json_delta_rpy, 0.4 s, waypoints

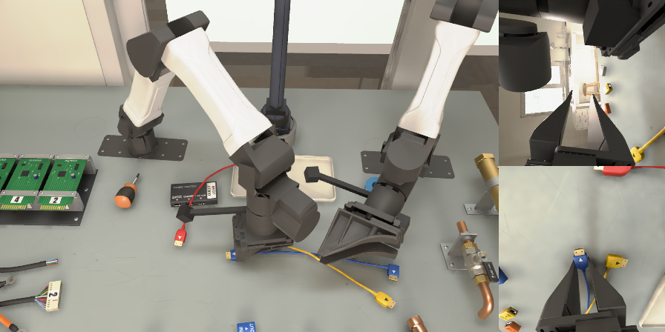R 328 -51 12, 0 0 -100, -98 -22 0, 18. L 379 95 113, 85 -47 -24, -15 22 -96, 30. Camera 773 4 737, -68 -5 -74, -9 100 0

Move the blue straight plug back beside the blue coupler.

{"right": {"position": {"x": 1.4, "y": -0.9, "z": 5.6}, "rotation": {"roll": -0.6, "pitch": 0.6, "yaw": 3.8}, "grip": 0.18}, "left": {"position": {"x": -0.1, "y": 0.0, "z": -0.1}}}
